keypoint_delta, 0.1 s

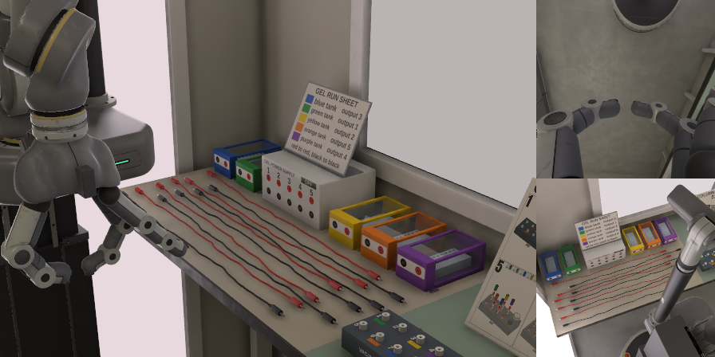R -233 450 846, 0 100 0, 80 0 60, 14, tips 0 -20 158, 30 122 159, 0 18 160, -30 122 159. Base. Camera 1590, -1 36 93, 100 1 0

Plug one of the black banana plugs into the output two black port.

R501500500504500503497500497t500500499i500503497m500500500r500503497 B491500500
